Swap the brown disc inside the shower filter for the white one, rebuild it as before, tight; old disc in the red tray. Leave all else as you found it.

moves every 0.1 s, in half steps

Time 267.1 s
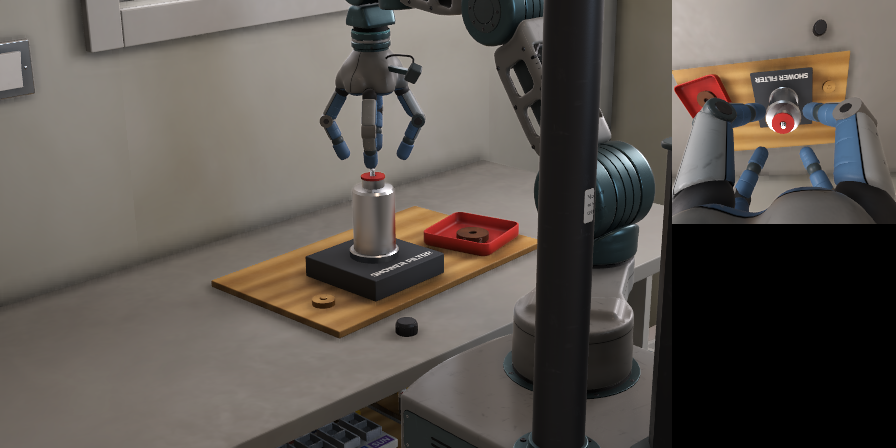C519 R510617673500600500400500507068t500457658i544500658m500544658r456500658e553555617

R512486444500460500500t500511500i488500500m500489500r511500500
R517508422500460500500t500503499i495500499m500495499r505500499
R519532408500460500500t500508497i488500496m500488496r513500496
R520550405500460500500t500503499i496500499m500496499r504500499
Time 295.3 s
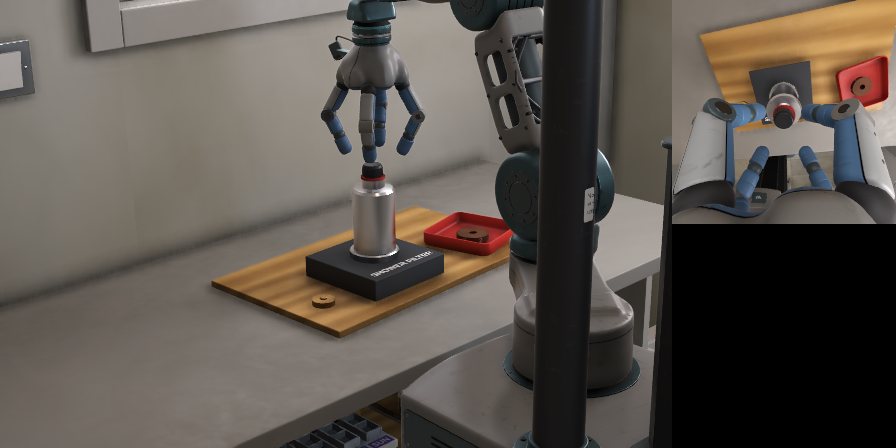C519 R510615673500600500598500482077t500451657i547500657m500547657r453500657e549550612

R540460424
R551474413
R547488415
R534500434
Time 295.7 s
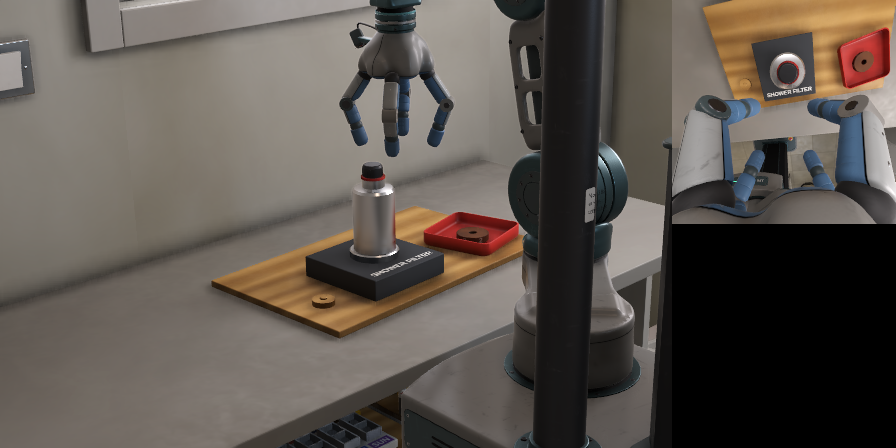C519 R519609657500600501598500482089t500446657i554500657m500554657r446500657e562544598

R525506458
R511506480
hold
R500500500
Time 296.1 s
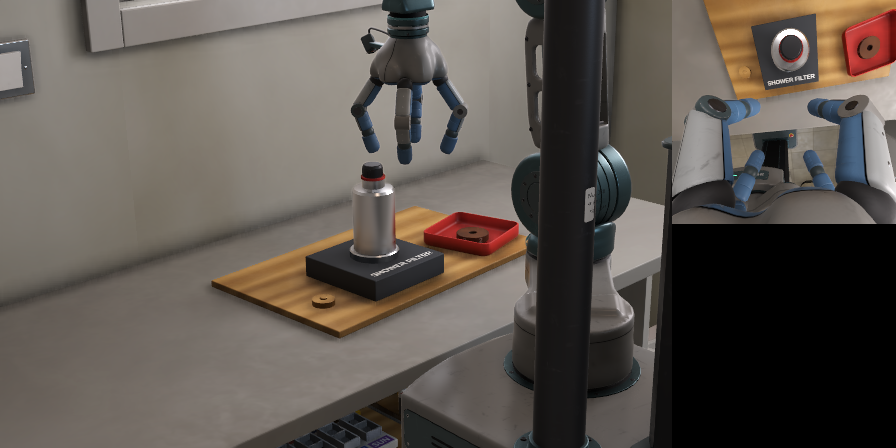C519 R522610651500600500598500482089t500446657i554500657m500554657r446500657e566544593

hold
hold
hold
hold
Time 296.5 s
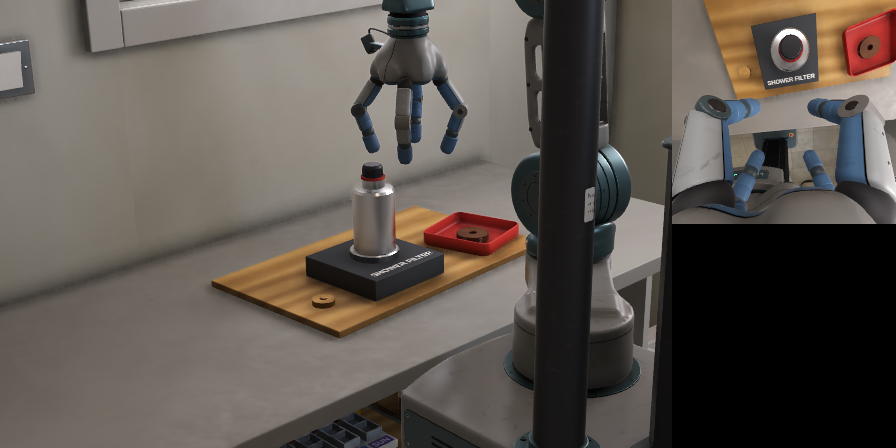C519 R522610651500600500598500482089t500446657i554500657m500554657r446500657e565544594

hold
hold
hold
hold
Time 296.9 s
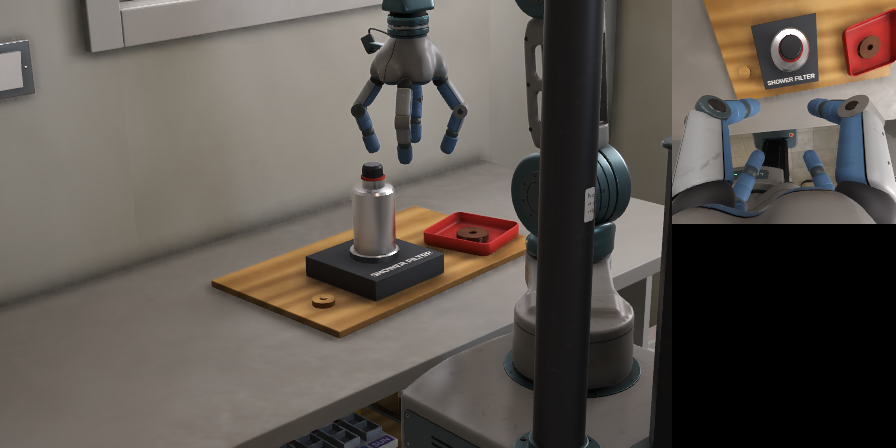C519 R522610651500600500598500482089t500446657i554500657m500554657r446500657e565544594

hold
hold
hold
hold
